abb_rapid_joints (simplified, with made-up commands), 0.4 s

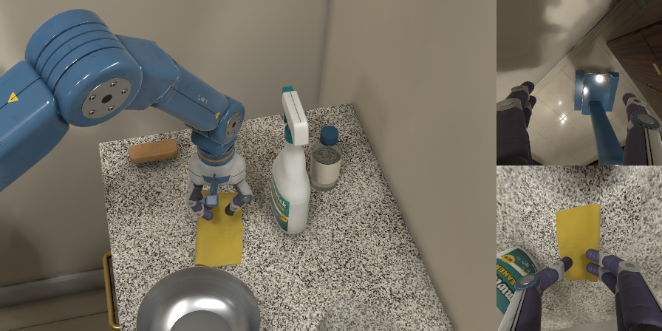R joints 125 23 88 -22 -35 -123, 567 -370 64, 1 0 -100, -52 85 0, 19, tips 0 -19 145, 12 18 146, -12 18 147. L joints 158 0 127 0 -30 90, 434 225 189, 0 0 -100, 0 -100 0, 126, tips 0 75 145, 12 -74 147, -12 -74 147. Torso joints 790. Camera -24 -802 1045, 55 34 -76, 54 -84 0
T_ROB_R: MoveAbsJ [124.9,23.5,87.7,-22.0,-35.3,-123.0], v10, fine, tool0;
T_ROB_R: g_MoveTo 19.1;
T_ROB_R: Set_thumb [0.0,-18.6,145.3];
T_ROB_R: Set_index [11.5,17.6,146.5];
T_ROB_R: Set_middle [-11.5,17.7,146.5];
T_ROB_L: MoveAbsJ [157.6,0.0,126.6,0.0,-30.0,90.0], v10, fine, tool0;
T_ROB_L: g_MoveTo 126.1;
T_ROB_L: Set_thumb [0.0,75.2,145.4];
T_ROB_L: Set_index [11.5,-74.1,146.5];
T_ROB_L: Set_middle [-11.5,-74.1,146.5];
Set_torso [789.5];

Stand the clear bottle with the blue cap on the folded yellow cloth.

T_ROB_R: MoveAbsJ [138.5,24.4,93.0,-25.1,-43.6,-120.6], v300, fine, tool0;
T_ROB_R: g_MoveTo 55.0;
T_ROB_R: Set_thumb [0.0,-36.5,145.2];
T_ROB_R: Set_index [11.5,35.6,146.4];
T_ROB_R: Set_middle [-11.5,35.7,146.5];
T_ROB_L: MoveAbsJ [157.5,-0.1,126.6,0.2,-30.0,89.9], v10, fine, tool0;
